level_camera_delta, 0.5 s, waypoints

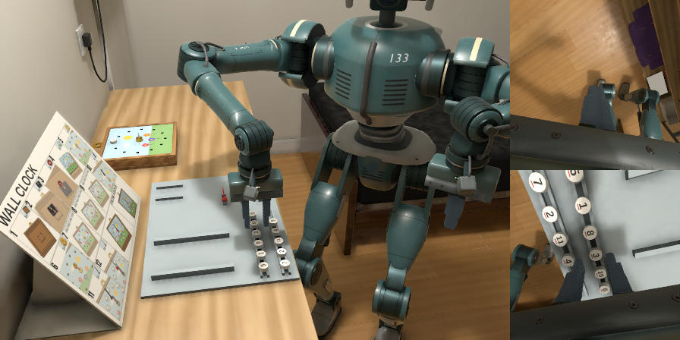R -15 632 822, 0 100 1, -99 0 -14, 31. L 352 542 692, 0 100 1, -83 0 55, 0. Base. Camera 690, -1 52 85, 100 3 0

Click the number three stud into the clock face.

R498525499500500500500 L500500500
